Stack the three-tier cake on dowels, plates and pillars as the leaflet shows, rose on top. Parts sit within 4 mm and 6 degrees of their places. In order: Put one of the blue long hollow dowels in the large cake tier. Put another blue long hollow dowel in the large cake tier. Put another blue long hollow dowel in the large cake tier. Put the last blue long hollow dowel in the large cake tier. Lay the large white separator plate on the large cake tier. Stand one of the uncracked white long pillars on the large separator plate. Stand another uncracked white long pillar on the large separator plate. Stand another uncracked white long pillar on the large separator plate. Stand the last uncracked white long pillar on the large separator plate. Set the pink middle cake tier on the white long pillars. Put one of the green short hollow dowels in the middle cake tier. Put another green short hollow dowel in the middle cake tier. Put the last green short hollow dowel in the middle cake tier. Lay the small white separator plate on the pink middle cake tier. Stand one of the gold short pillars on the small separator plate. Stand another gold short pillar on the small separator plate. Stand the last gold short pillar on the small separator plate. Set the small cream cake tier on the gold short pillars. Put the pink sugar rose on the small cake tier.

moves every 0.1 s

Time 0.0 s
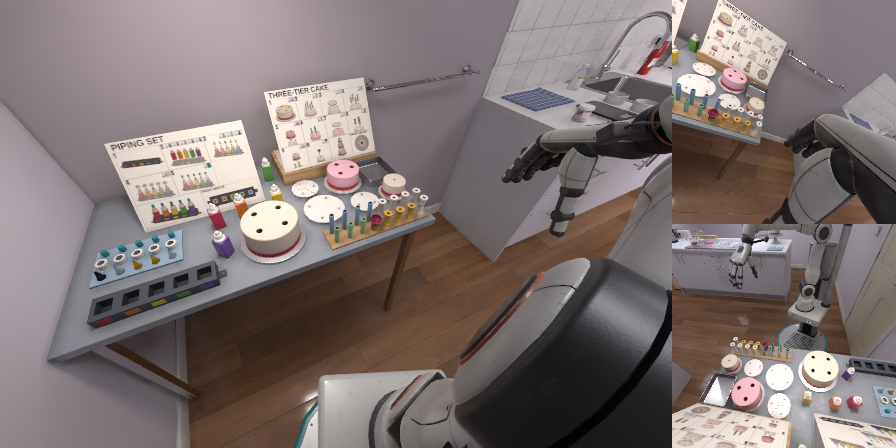C546 R602586351500600500495500600136t521485675i530648677m506649678r482650673l460647646e528533255

hold
B505500500
B517500500
B533500500
B545500500
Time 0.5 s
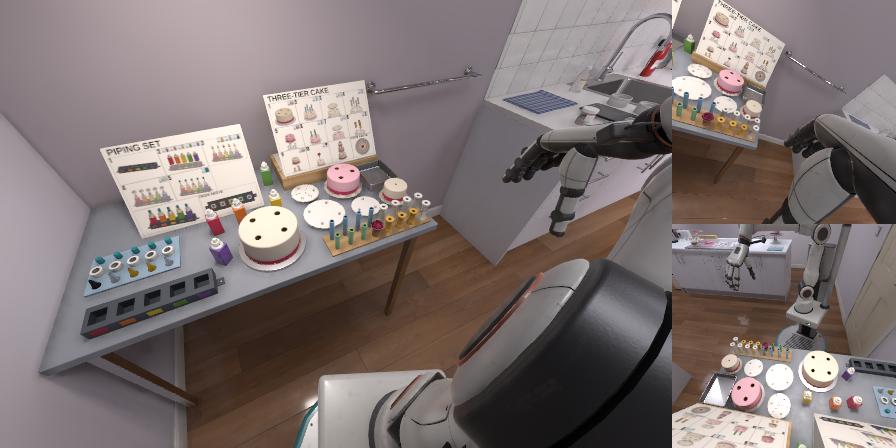C545 R603585355500600501496499600136t521484675i530648677m506649678r482650673l460647646e530532256

B551500500
B551500499
B544500499
B532501500
B516501500
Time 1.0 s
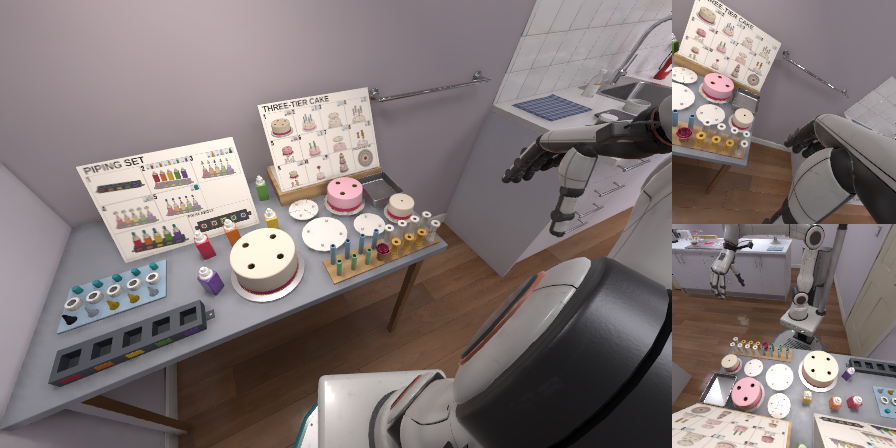C546 R600585351500600500496500600136t521484675i530648677m506649678r482650673l460647646e527532253

hold
hold
hold
hold
hold
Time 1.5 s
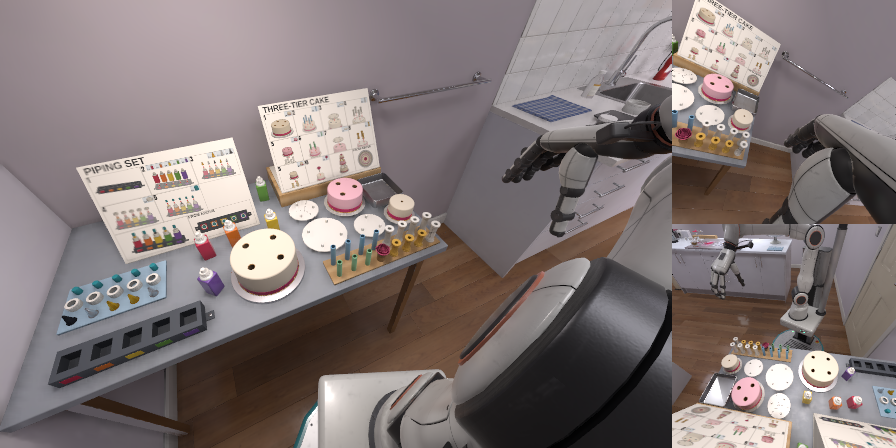C546 R600585351500600500496500600136t521484675i530648677m506649678r482650673l460647646e527532254

hold
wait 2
Ri501500500m501500500r500482502l500495503
Ri503500500m502500500r500445491l503462510
Rm503500500r502413454l509421491
Ri503501500r504428429l511415450
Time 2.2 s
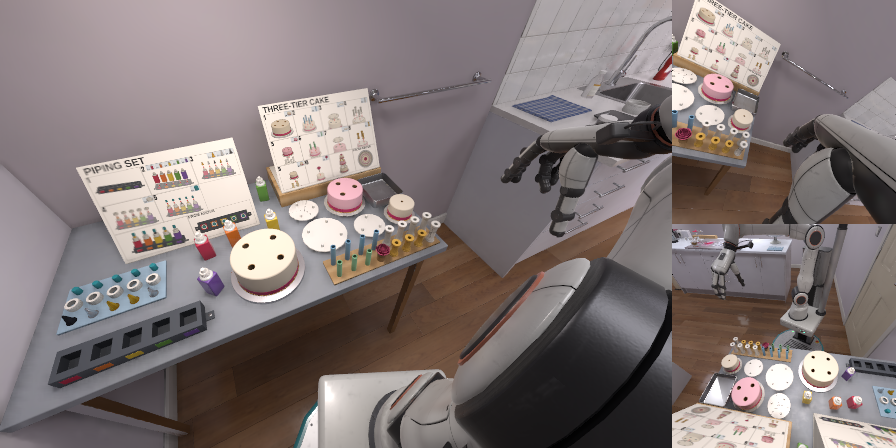C546 R600585351500600500496500600136t521485675i533648677m508649678r484574647l466585649e527532254

Rr503465437l506448435
Rr501494465l501487449
Rr500500488l500501482
Rt500501500i500499500m500499500r500501494l501502492
R493502501500498500500t500506502i500493501m500493500l501501497
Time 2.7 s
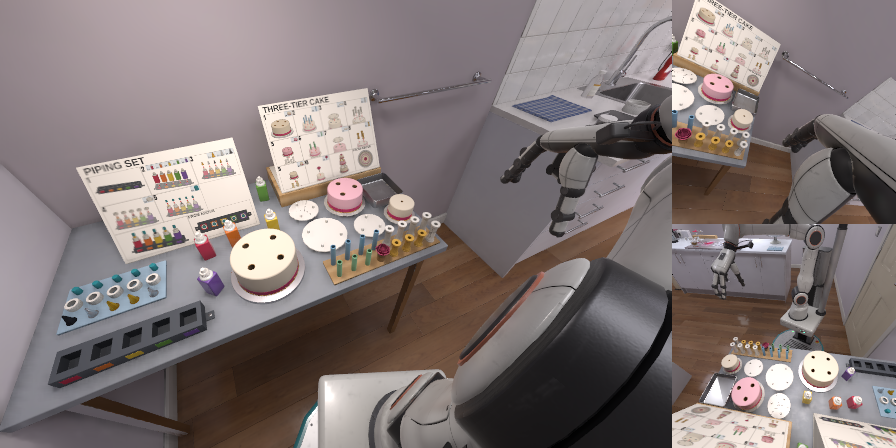C546 R600585351500600500496500600136t521485675i534645678m509649678r486557595l470555586e527532254

R484506502500495500500t500512501i500489500m500488500
R471511503500491500500t500515501i500493499m500488500
R460515504500488500500t500512500m500488500
R453518505500486500500t500510500i500494499m500488500
R451519506500485500500t500512500i500489500m500488500
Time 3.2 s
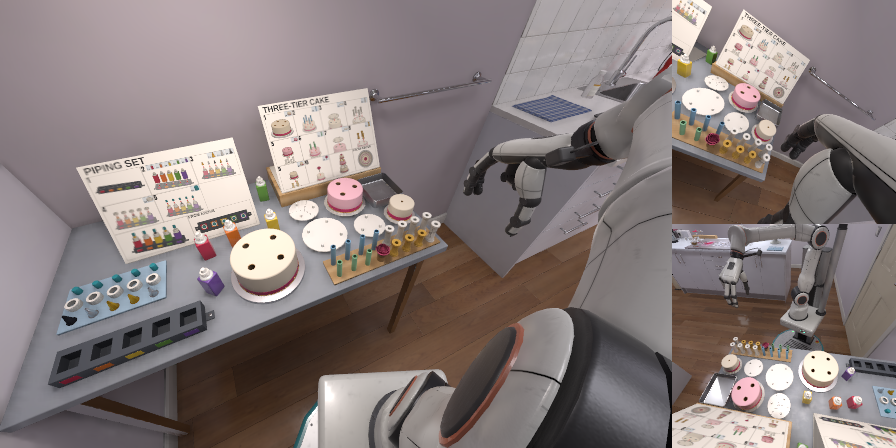C546 R581593353501600500476500597105t521504677i533632678m509629678r486557594l470555585e523534249

R451519506500486501500t500512500i500488500m500488500
R449519506500485502500t500511500i500488500m500488500
R450520506500485501500t500510500i500488500m500488500
R450520506501485501500t500509500i500488500m500488500
R450519506501485502500t500509500i500488500m500488500
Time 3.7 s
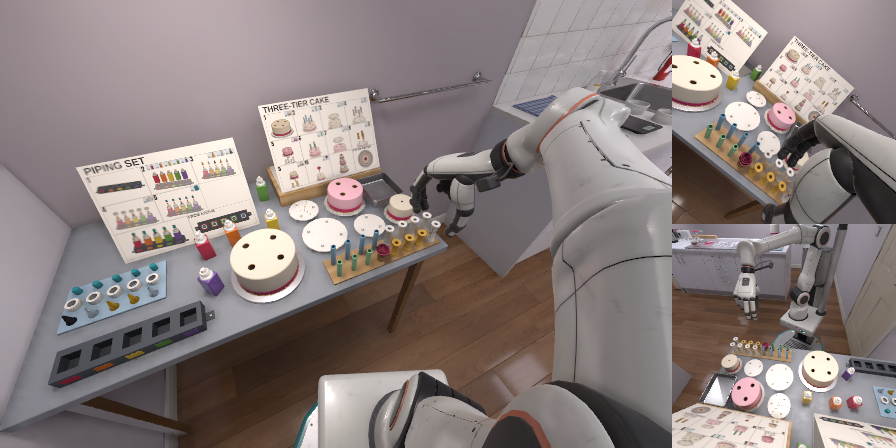C546 R554604357502600500450501586069t521520677i533612678m509610678r486557594l470555585e524535241

R450519506501485502500t500509500i500488500m500488500
R450520506501485502500t500509500i500488500m500488500
R451520506500485501500t500510500i500488500m500489500
R451519506501485501500t500510500i500495500m500495500
R450519506501485502500t500509500i500495500m500497500
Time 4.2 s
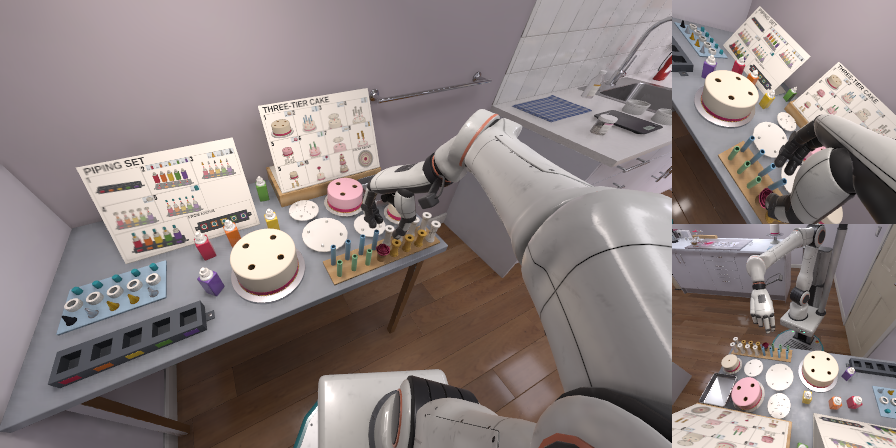C546 R529614360502600499429502571041t521533677i533596678m508595678r486557594l470555585e531534242

R450519506501485502500t500505499i500496499m500496499r500500499l500500499
R450520507501486502500t500500499i500499500m500499500r500499500
R452521506501486502500t500503499i500498499m500499499r500499500
R454522505501486502500t501513497i499495499m500495498r500500498l501501498
R464523504501489502500t500501500i500499500m500501500r500501500l501500500
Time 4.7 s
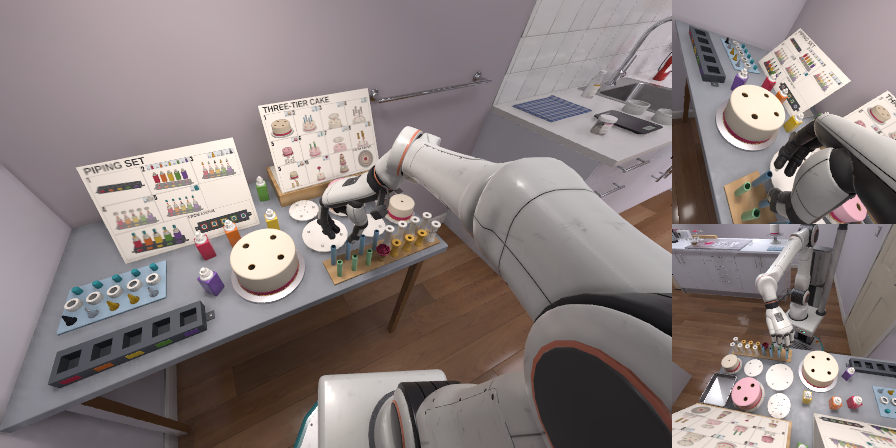C546 R501627363502600499412502547025t522545675i533591677m508590676r486557592l470556583e536532253

R478522503501494502500t500502500i500499500m500498500r500501500
R490514502501497502500t499493502i501503501m500504502r500500502
R497505501r500500501l500500501
hold
hold
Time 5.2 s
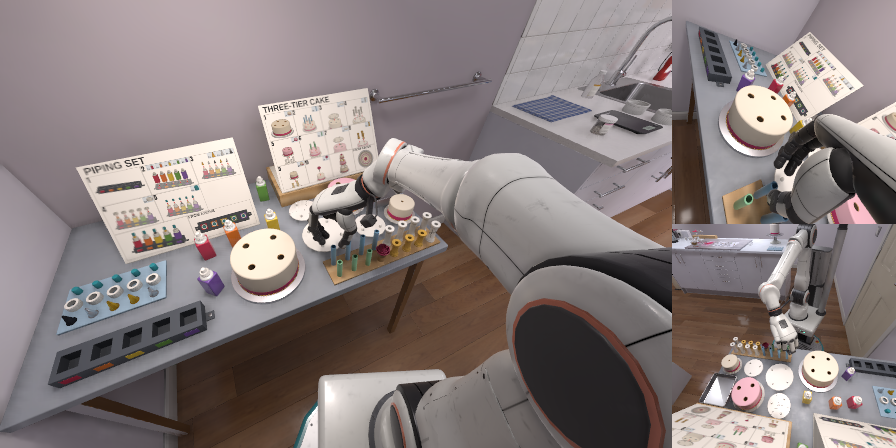C546 R496632364501600500410501543033t521539676i534593678m509594678r486557594l470556585e536532258

hold
R503506501500501501500t500501500i500499500m500498500
R505513502t500505500i500495500m500494500
R504517501500501501500
R501516500t500505500i500495500m500494500
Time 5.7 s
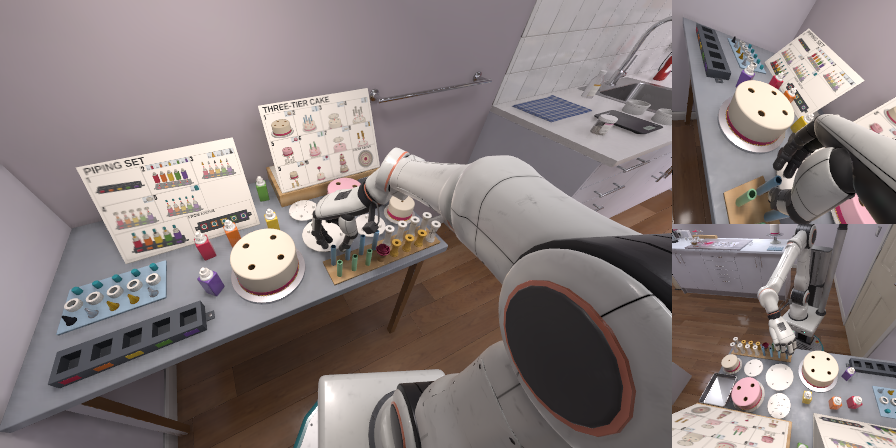C546 R497638365499600500410499544024t521543677i534589678m508588678r486557594l470556585e536532261

R501512500t500504500i500495500m500495500
R501506499t500504500i500495500
R501501499t500504500
Rt500502499m500498499l500500499
Rt500506498i499497499m500496498r500500497l500500498
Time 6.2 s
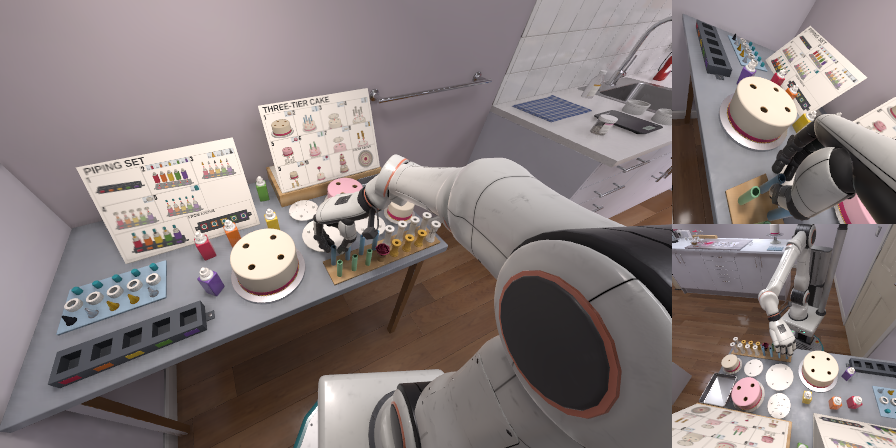C546 R498640365499600500410499544013t522549676i534584678m508584678r486557594l470556584e536532262

Rt500503500i500495500m500495500r499500500l501500500
Rr500500501l501500501
Rt500495501i500499500m500497500
Rt501500500i500499500m500500499
Rt501506498i499498499m500498499r500500498l500500498
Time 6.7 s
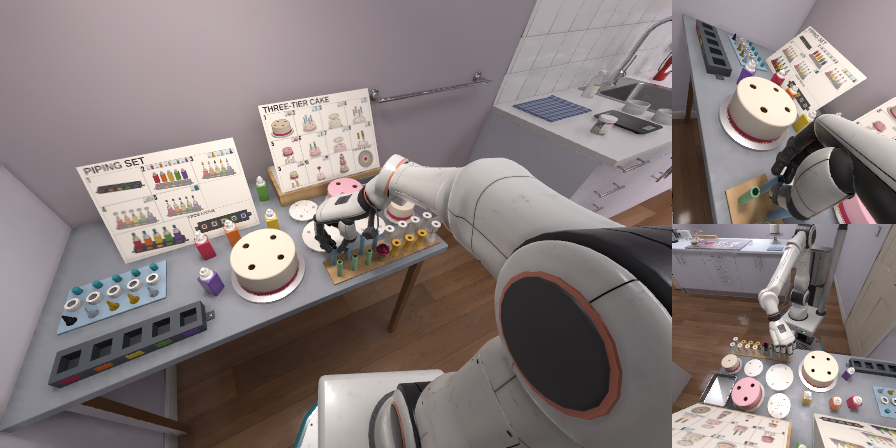C546 R498640365499600500410499544009t522549676i534580678m508579677r486557594l470556585e536532262

Rt501512497i499495498m500496498r500500496l501500496
Rr500500496
Rr500500496l501501496
Rt500505499i499496499m500498499r500500496l501501496
Rr500500496
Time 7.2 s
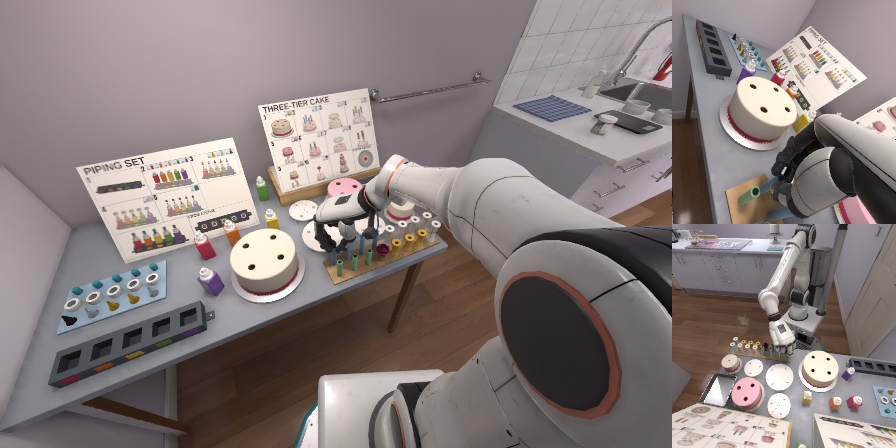C546 R498640365499600500410499544005t521552676i533579678m509578677r486557588l470557579e536532262

Rr500501496l500501497
Rt501506498m500497499r500501496l500501497
hold
Rr499501496l500501497
hold
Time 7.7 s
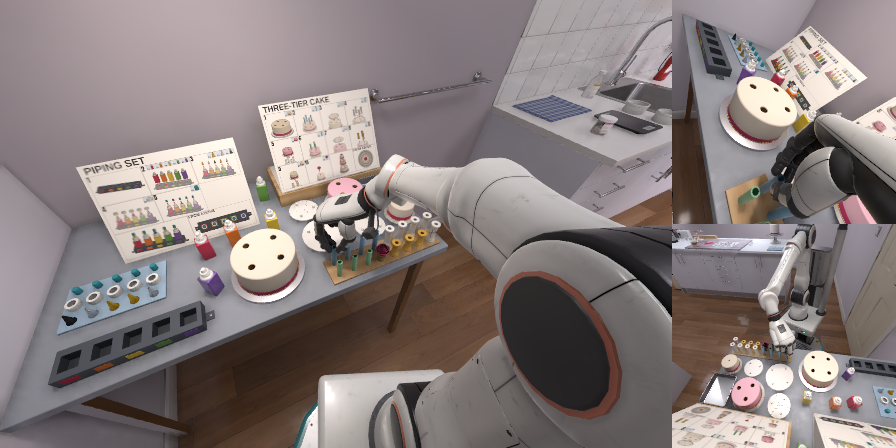C546 R498640365499600500410499544005t521552676i533579678m509578677r486558583l470558575e536532262

hold
R501498499r500502498l500501498
R501495499
R500486500
R499476500r499502499
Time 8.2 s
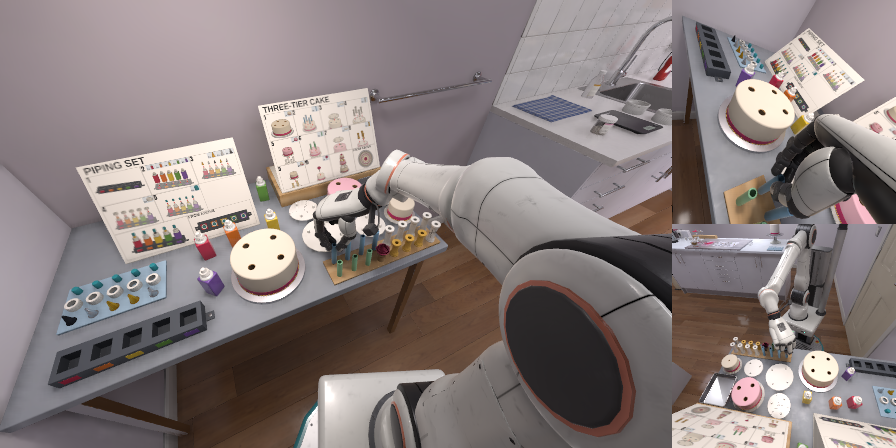C546 R497636365499600501410499544005t522552676i533579678m509578677r486560580l469559572e536532261

R493464499500499500500
R485456499
R472458499499498500500t501508498i499495499m500496498
R463466500499497500500t501510498m500495498
R455475500499496500500t501510497i499494498
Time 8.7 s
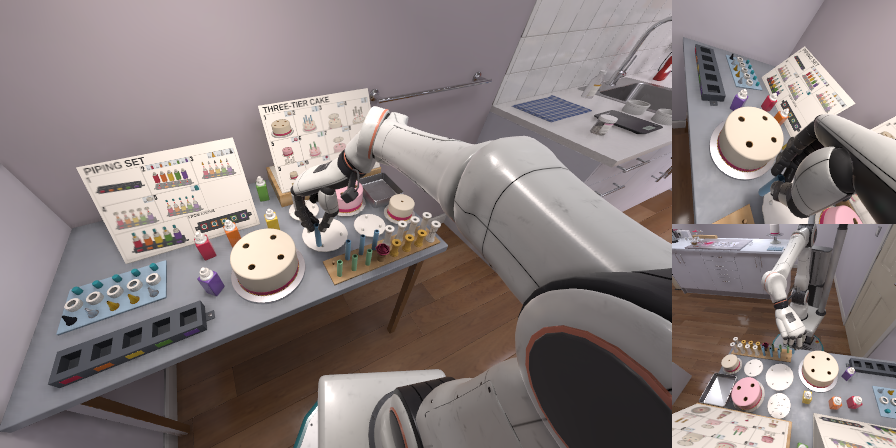C546 R484616365500600500409500541004t522552676i533579678m509578677r485561579l469559572e536532256

R452482499500496501500m499494498
R450487499500496501500t501509497m499495498
R449490499500496501500t501510497
R449493500500495502500
R449494500501495502500m500495498
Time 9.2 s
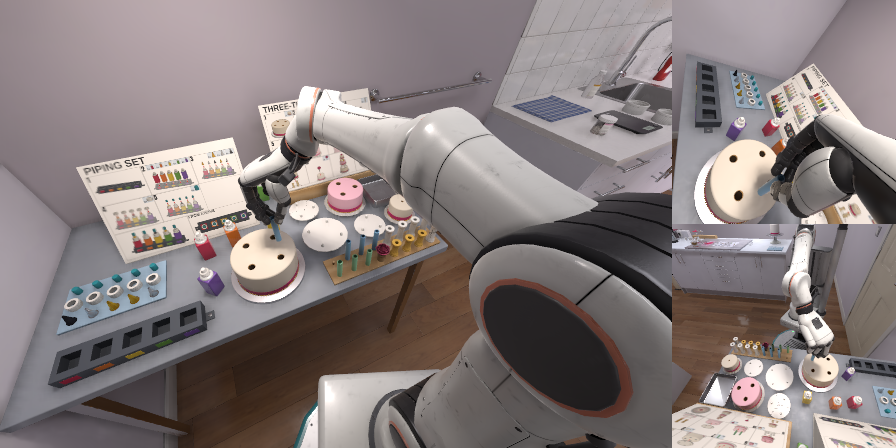C546 R459610365501600499406501534004t521552676i533578678m508577677r485561579l469559572e534532266

R449496500501496502500
R451498499501496502500
R463506499
R476511499500498502500
R489508499500499502500
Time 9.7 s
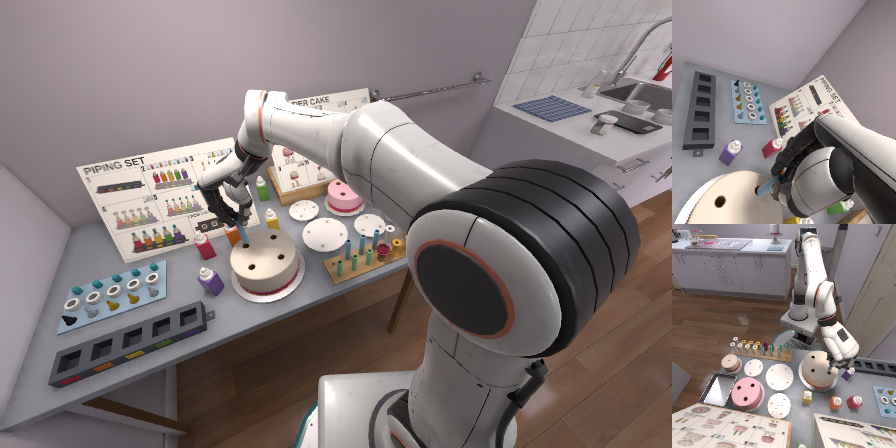C546 R436612364501600499404501527004t522552676i533578678m508577677r485561579l469559572e526533276

hold
R502499500
Rt501506498i499496499m500497498
hold
hold
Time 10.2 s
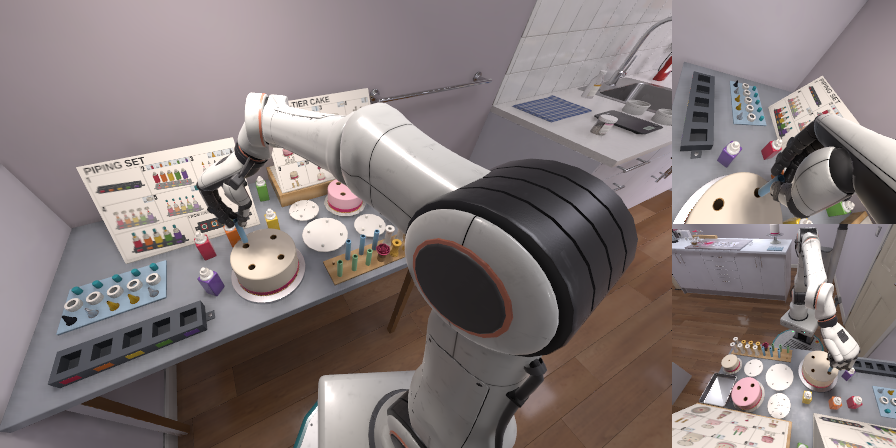C546 R435613365499600500404500528005t522552676i533579678m509577677r485561579l469559572e526534276

R501505501500500502500
R502510502500500503500
R502515501
R501518500
R500526499
